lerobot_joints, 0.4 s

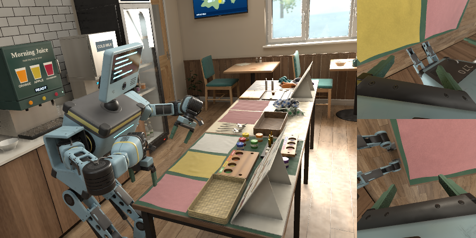R joints 121 35 -91 139 91 -89 17, 315 -112 95, 0 0 -100, 100 -5 0, 110. L joints 83 65 -43 123 119 -99 33, 342 246 149, -37 -44 -82, -33 -76 56, 110. Torso joints 371. Base. Camera 991 -1041 769, -42 85 -33, 91 40 -12
{"right_j1.pos": 120.9, "right_j2.pos": 34.8, "right_j3.pos": -90.9, "right_j4.pos": 138.9, "right_j5.pos": 90.6, "right_j6.pos": -89.2, "right_j7.pos": 17.1, "right_grip.pos": 100, "left_j1.pos": 82.7, "left_j2.pos": 65.0, "left_j3.pos": -42.7, "left_j4.pos": 122.9, "left_j5.pos": 119.2, "left_j6.pos": -99.3, "left_j7.pos": 33.3, "left_grip.pos": 100, "t1.pos": 370.9, "forward.pos": 0.0, "left.pos": 0.0, "turn_left.pos": 0.0}

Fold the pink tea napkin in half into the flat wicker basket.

{"right_j1.pos": 121.0, "right_j2.pos": 34.8, "right_j3.pos": -90.7, "right_j4.pos": 138.9, "right_j5.pos": 90.7, "right_j6.pos": -89.2, "right_j7.pos": 17.1, "right_grip.pos": 100, "left_j1.pos": 96.7, "left_j2.pos": 52.6, "left_j3.pos": -59.9, "left_j4.pos": 127.0, "left_j5.pos": 109.3, "left_j6.pos": -95.5, "left_j7.pos": 24.7, "left_grip.pos": 100, "t1.pos": 369.7, "forward.pos": 0.0, "left.pos": 0.0, "turn_left.pos": 0.0}
